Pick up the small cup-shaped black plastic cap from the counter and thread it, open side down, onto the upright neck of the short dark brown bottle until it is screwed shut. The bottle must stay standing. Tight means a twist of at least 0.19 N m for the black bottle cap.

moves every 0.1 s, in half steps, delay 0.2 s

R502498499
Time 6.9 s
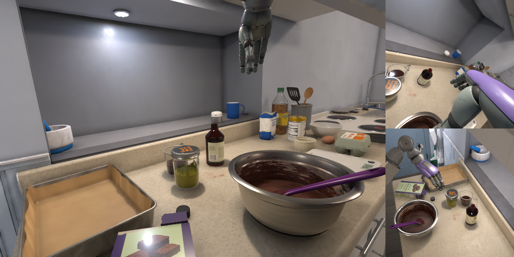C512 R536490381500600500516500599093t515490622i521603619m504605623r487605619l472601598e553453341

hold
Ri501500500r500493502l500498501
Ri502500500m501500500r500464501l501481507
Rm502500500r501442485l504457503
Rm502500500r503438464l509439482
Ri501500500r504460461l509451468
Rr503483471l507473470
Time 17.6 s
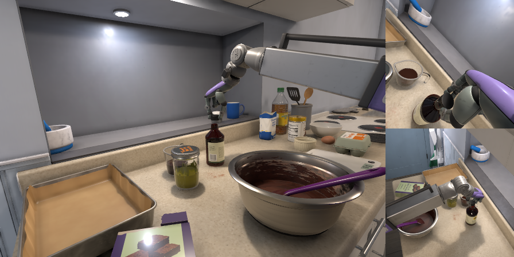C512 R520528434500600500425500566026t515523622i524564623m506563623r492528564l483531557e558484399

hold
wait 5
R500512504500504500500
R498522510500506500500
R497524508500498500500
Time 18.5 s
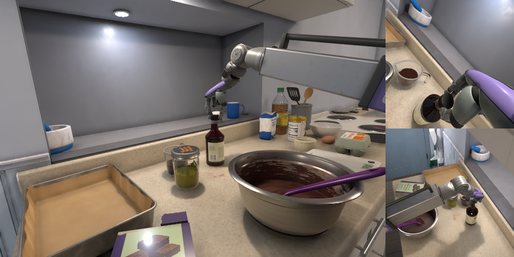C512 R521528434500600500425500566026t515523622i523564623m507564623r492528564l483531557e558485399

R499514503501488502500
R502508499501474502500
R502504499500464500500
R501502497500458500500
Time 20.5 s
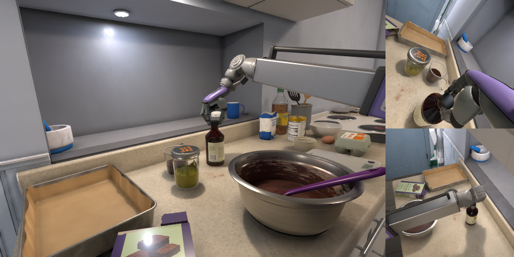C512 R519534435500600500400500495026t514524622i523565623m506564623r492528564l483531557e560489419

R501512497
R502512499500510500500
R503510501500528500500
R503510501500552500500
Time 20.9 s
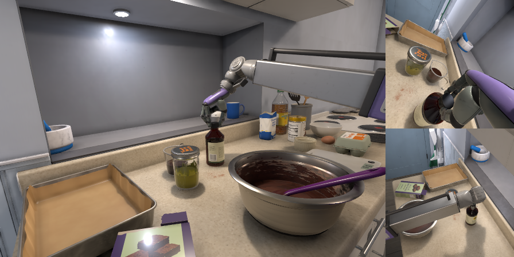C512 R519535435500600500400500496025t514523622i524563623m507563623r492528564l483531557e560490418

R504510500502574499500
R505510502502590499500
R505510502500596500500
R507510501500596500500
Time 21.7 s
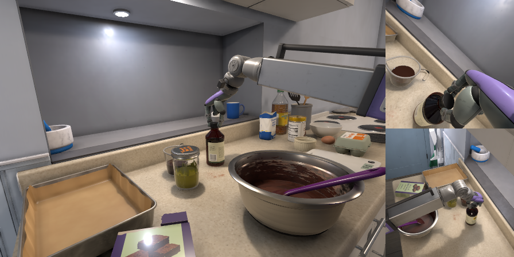C512 R520536436500600500445500584025t512523622i524563623m507563623r492528564l483531557e552491394

R505510497501598497500
R505510497499596498500
R505510497500598500500
R505510496499598498500
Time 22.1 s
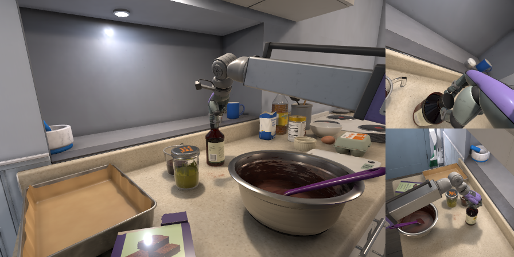C512 R521536436500600500507500600025t514523622i524563623m507563622r492528564l483531557e538491390

R505510496501600497500
R503508496499588498500
R503508496499570498500
R503508496499546498500
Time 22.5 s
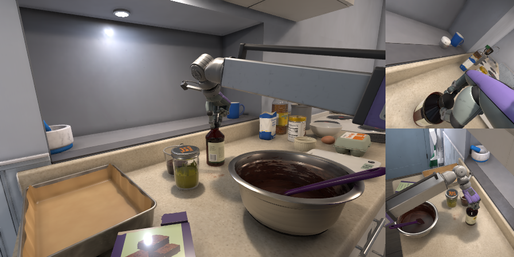C512 R521536435499600501571500570025t514523622i524563623m507563622r492528564l483531557e522491395

R501508497499524498500
hold
hold
R502502499497494499500t504522493i498488497m499492497
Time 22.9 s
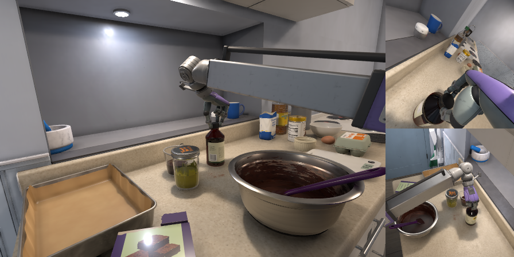C512 R521536435500600501584500554025t514523622i524563623m507563622r492528564l483531557e518491399

R502498499497488499500t501508498i499496499m500497499r500500499
R502498499500490500500t500499500i500501500m500501500r500500501
R501498497500492500500r499500500
R500498496500476500500i500501500m500501500r500500499
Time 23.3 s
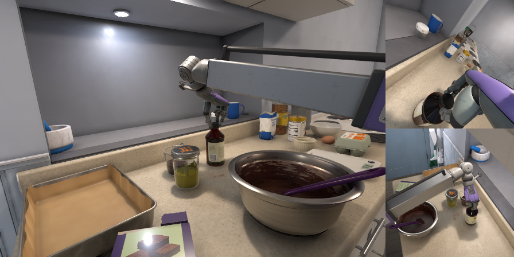C512 R521536435500600500582500558026t515522622i524564623m506563622r492528564l483531557e519490398

R498498496500450500500t500499500m500501500r500500499
R500494496501416502500t500497500i500502500m500503500
R501490497501392502500t500494500i500510500m500509500r500500503l500500503
R504490498501376502500i500514499m500510500l500500505
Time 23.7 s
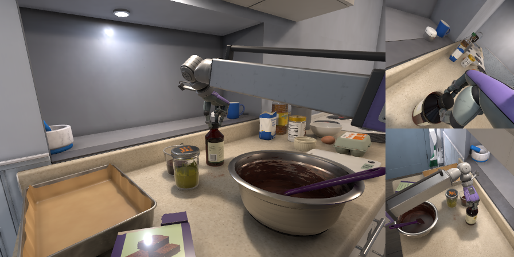C512 R521536435501600499567500574030t515521622i524566623m507565622r492528565l483531557e524490393

R502494499501374502500t500498500i499511498r499502509l500501510
R502496499501374502500t500501500i499503499l500501506
R503496501501374502500t501503500i500498500r500501504
R503496501502374504500r500501503l500501502
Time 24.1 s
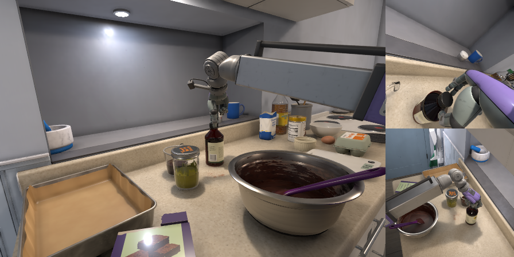C512 R520535435501600499491501600046t514516622i524579623m507575622r492529572l483531563e545490390

R503496501500374504500i500498500r500501503l500501502
R502496499500376504500t500501500l500501502
R500496500499376503500r500501502l500501505
R500496500499396503500l500500504
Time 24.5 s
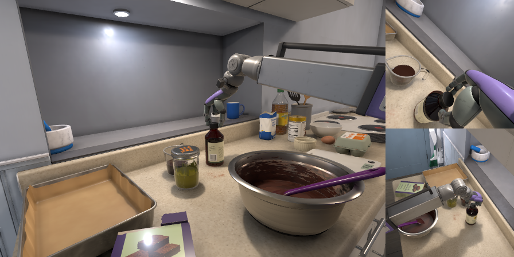C512 R520535435502600500419501559042t515519622i524576623m507576622r492531576l482532566e559490403

R503496501497422504500l500500502
R504496498497456504500l500500501
hold
hold
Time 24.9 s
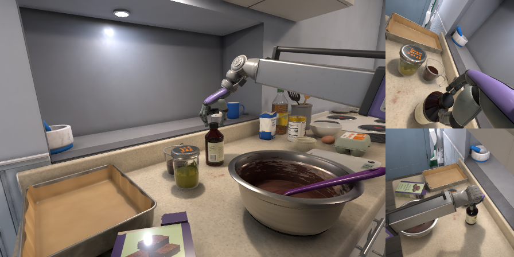C512 R520535435500600500400500497042t515519622i524576623m507576622r492531578l482532570e560490418

R502498499
hold
hold
Rt500501500m500499500
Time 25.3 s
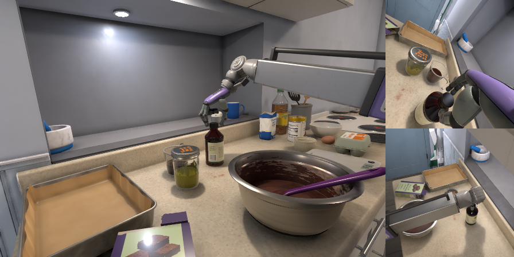C512 R520535435499600500400499495042t515519622i524576623m507576622r492532578l482532570e560490418

Rt500504500i500496500m500496500
hold
Rt500504500i500496500m500496500
Rt500504500i500497500m500496500
Rt500504500i500497500m500496500
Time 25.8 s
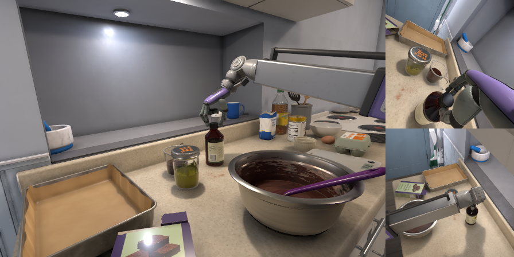C512 R520535435500600500400499496035t515522622i524572623m507572622r492532578l482532570e560490418

Rt500504500i500497500m500496500
Rt500504500i500496500m500501500
Rt500504499i500499500m500498500
Rt501514496i499494499m499493498r500499497l501500498
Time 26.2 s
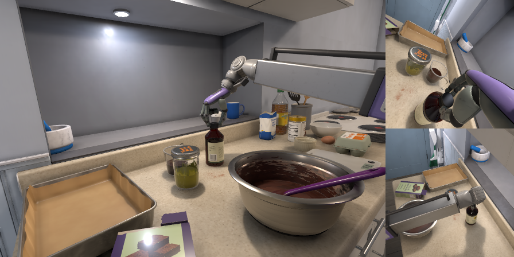C512 R520535435499600500400499496030t515525622i524570623m507570623r492532578l482532570e560490418

Rt502523491i498489497m499487495r500499496l501499496
Rt503525490i498487497m499486495r500499496
Rt503525490i499486497m500485495r500499496l501499496
R501502497m500486495r500499496l501500496
R501508497502504499500r500499496
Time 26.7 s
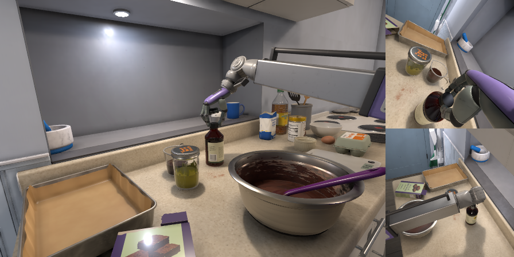C512 R520535435500600500400499496026t515528621i523569623m506568622r492531575l483531566e560490418

R503510496501518497500i498486497r500499496l501500496
R503510496499538498500r500499496l501500496
R504510498500564500500
R504510498500584500500r500499496l500500497
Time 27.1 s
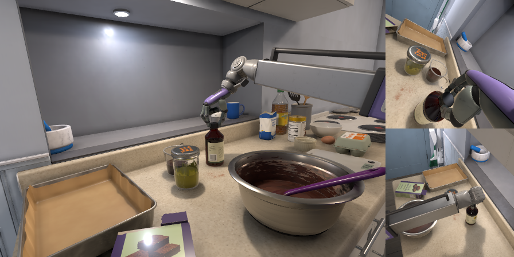C512 R520535435500600500400500503026t514528621i524568623m506568622r492529570l483531561e561490415

R504510498500594500500
R502510499500598500500r500500496l500500498
R502510499502598499500
R502510499501596497500
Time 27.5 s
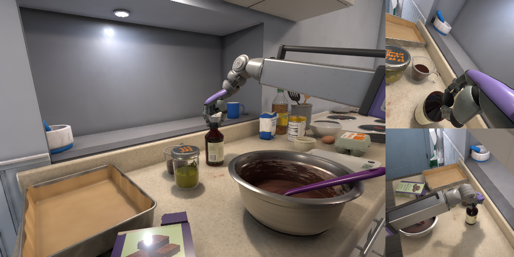C512 R520535435499600499417500555026t514528621i524568623m506568622r492528566l483531558e558491401

R502508499501598497500t505525491r500500497
R504508498499598498500
R504508498502596499500
R502510499501598497500
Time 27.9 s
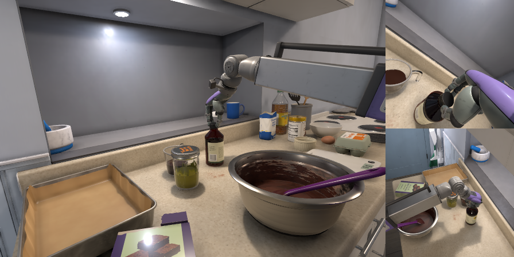C512 R520535435500600500467500594026t515527621i524568623m506567622r492528564l483531556e547491390

R502510499501598497500
R502508499499598498500
R503508501499598498500
R503508501499594498500
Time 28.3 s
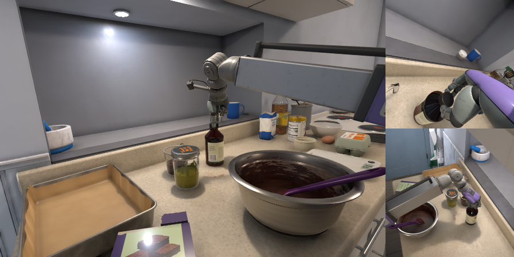C512 R520536434499600500531500595026t516527621i524568623m506567622r492528564l483531556e531491390

R503508501499580498500
R503508501499560498500
R503508501499534498500
hold
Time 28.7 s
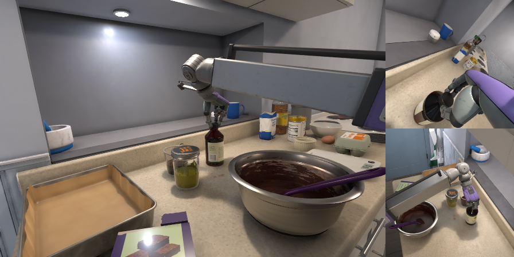C512 R520536434500600501578500562026t516527621i524568623m506567622r492528564l483531556e518490397

hold
R502502499498496501500t502520494i498490498m500491498r500500499
R502498499498490501500t501507498i499497499m500497499
R502496499t500499500i500501500m500500499r499500500
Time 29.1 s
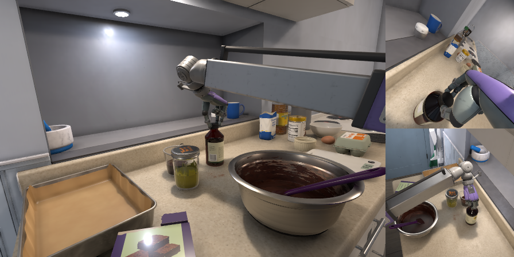C512 R520536434500600500584500555026t516527621i524568623m506567622r492528564l483531556e517490398

R502498499500492500500m500500499r499500500
R502498499500476500500t499500500m500501500r500500499
R503498501500450500500t499500500i500501500r501500500
R504496500500418500500t499498500i500503500m500503500
